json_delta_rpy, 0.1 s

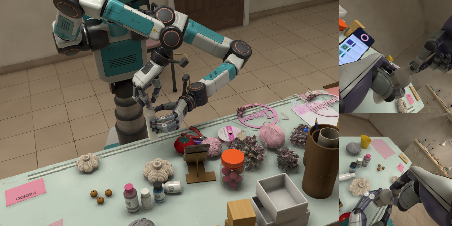R 503 -3 227, -1 -1 -100, 17 -99 1, 16, tips 8 30 121, 25 56 122, 5 64 124, -8 29 64, -17 31 57. L 501 1 163, -9 -100 0, -100 9 0, 46, tips 14 -15 122, 20 -76 123, 4 -76 123, -13 -76 119, -28 -73 108. Camera 1444 -208 876, -78 22 -59, 33 94 -8

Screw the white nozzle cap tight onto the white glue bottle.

{"right": {"index": {"index_x": 0.1, "index_y": 1.6, "index_z": 0.2}}, "left": {"grip": 0.34}}
